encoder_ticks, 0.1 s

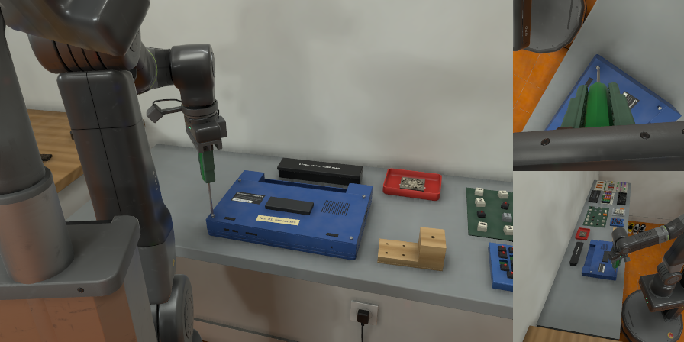R joints 0 6 100 0 74 -109, 387 -63 971, 0 0 -100, 94 34 0, 24. Torso joints 326. Base. Camera -486 -192 1438, 88 3 -47, 0 -100 -5
2043,2113,3184,2047,2895,802,24,326,0,0,2048

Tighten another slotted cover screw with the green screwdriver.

2042,2115,3187,2047,2891,550,0,326,0,0,2048
